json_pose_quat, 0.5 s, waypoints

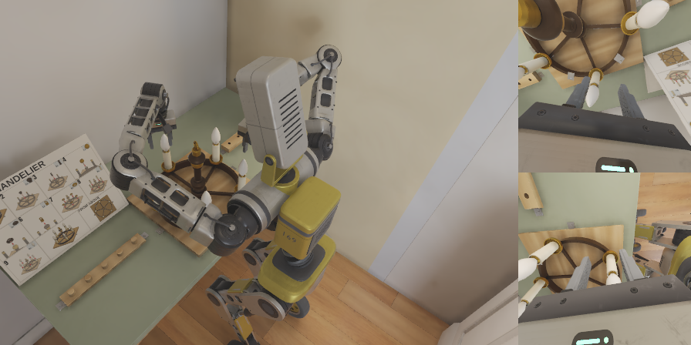R 256 -168 200, 0 1 -100, -99 -15 0, 52. L 492 48 244, 1 0 -100, 55 84 0, 52. Base. Camera -285 627 1147, 36 -57 -74, -79 -61 8
{"right": {"position": [0.256, -0.168, 0.200], "rotation": [0.004, -0.759, 0.651, 0.002], "gripper": 0.052}, "left": {"position": [0.492, 0.048, 0.244], "rotation": [0.005, 0.284, 0.959, 0.000], "gripper": 0.052}, "base": [0.000, 0.000, 0.000]}

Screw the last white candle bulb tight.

{"right": {"position": [0.277, -0.283, 0.183], "rotation": [0.001, -0.760, 0.650, -0.001]}, "left": {"position": [0.423, 0.143, 0.270], "rotation": [-0.002, 0.171, 0.985, 0.000]}}
